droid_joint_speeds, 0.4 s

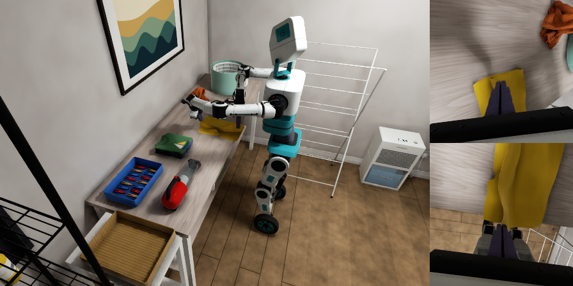R joints 90 -5 -94 100 90 -90 103, 298 84 90, 0 -6 -100, 4 -100 6, 2. L joints 93 29 -107 66 -54 61 26, 582 88 88, 1 -50 -87, 1 -87 50, 2. Torso joints 403. Base. Camera -75 1512 1111, 28 -73 -62, -93 -36 0

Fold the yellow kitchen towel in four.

[-0.12, -0.31, -0.18, -0.39, -0.05, -0.04, -0.07, 1.00, -0.12, 0.02, -0.04, -0.04, -0.06, -0.07, -0.09, 1.00, 0.000, 0.000, 0.000, 0.000]
